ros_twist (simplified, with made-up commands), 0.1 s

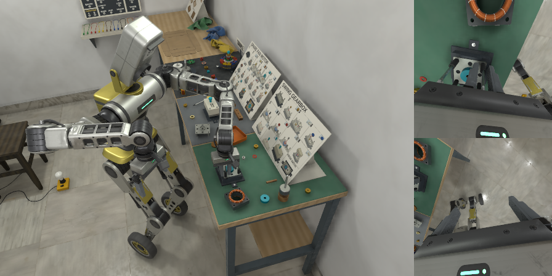R 380 -309 293, 0 0 -100, 0 -100 0, 110. L 481 11 61, 0 0 -100, -74 -68 0, 21. Base. Camera 890 -758 1055, -40 63 -67, 86 50 -5

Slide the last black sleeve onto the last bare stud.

right_twist: {linear: {x: 0.000, y: 0.000, z: 0.000}, angular: {x: 0.00, y: 0.00, z: 0.00}}
right_gripper: {position: 0.110}
left_twist: {linear: {x: 0.000, y: 0.000, z: 0.000}, angular: {x: 0.00, y: 0.00, z: 0.00}}
left_gripper: {position: 0.026}
cmd_vel: {linear: {x: 0.000, y: 0.000}, angular: {z: 0.00}}
